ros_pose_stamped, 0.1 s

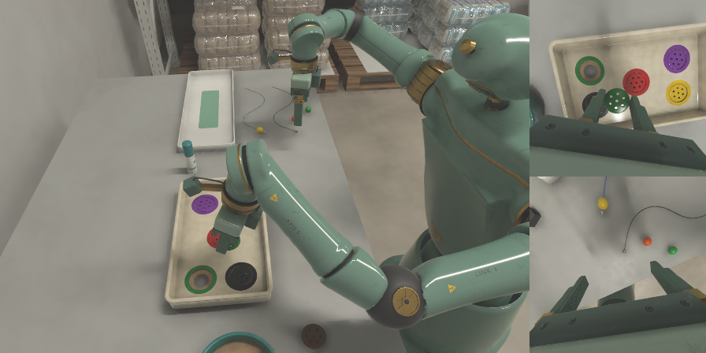R 466 -316 96, 0 0 -100, -34 -94 0, 110. L 697 75 78, 26 -12 -96, -41 -91 0, 43. Camera 673 515 656, -9 -72 -69, -99 14 -2
right_pose: {position: {x: 0.4659, y: -0.3156, z: 0.0962}, orientation: {x: -0.985, y: 0.172, z: 0.001, w: 0.000}}
right_gripper: {position: 0.1100}
left_pose: {position: {x: 0.6975, y: 0.0747, z: 0.0783}, orientation: {x: 0.968, y: -0.207, z: 0.140, w: 0.030}}
left_gripper: {position: 0.0432}

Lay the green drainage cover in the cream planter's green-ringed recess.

right_pose: {position: {x: 0.4660, y: -0.3156, z: 0.0959}, orientation: {x: -0.985, y: 0.172, z: 0.001, w: 0.000}}
left_pose: {position: {x: 0.7391, y: 0.1028, z: 0.0730}, orientation: {x: 0.967, y: -0.203, z: 0.149, w: 0.027}}
left_gripper: {position: 0.0323}
